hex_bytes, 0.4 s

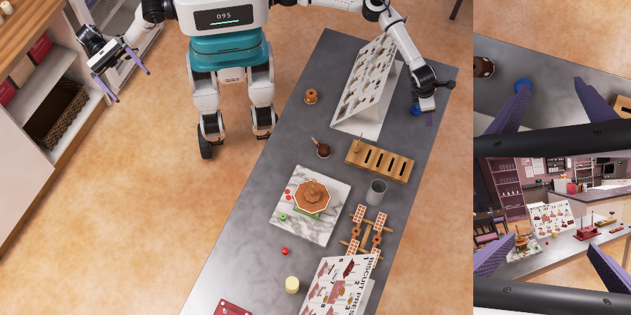R -452 1330 991, 64 16 -75, -76 27 -59, 128. L 598 1603 1006, 30 95 4, 0 5 -100, 78. Base. Camera 1725, -6 88 47, 100 7 0

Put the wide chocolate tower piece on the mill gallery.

800800800800800800000A51159AD69D48B21EA647800800800
